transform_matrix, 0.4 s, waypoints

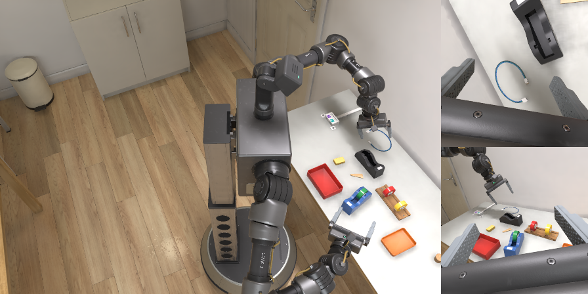R 377 -260 1107, 53 84 -7, 85 -52 10, 110. L 585 225 960, 35 -13 -93, -89 26 -38, 110. Base. Camera -26 -902 2415, -5 59 -80, 100 2 -5
right matrix: -0.044 0.846 0.531 0.377 0.110 -0.525 0.844 -0.260 0.993 0.096 -0.070 1.107; gripper: 0.110
left matrix: -0.289 -0.889 0.355 0.585 -0.957 0.258 -0.133 0.225 0.027 -0.378 -0.925 0.960; gripper: 0.110
base: 0.000 0.000 0.000

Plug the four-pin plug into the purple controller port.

right matrix: -0.045 0.846 0.531 0.377 0.110 -0.524 0.844 -0.260 0.993 0.097 -0.070 1.107
left matrix: 0.194 -0.919 0.344 0.581 -0.975 -0.218 -0.034 0.280 0.106 -0.329 -0.938 0.926
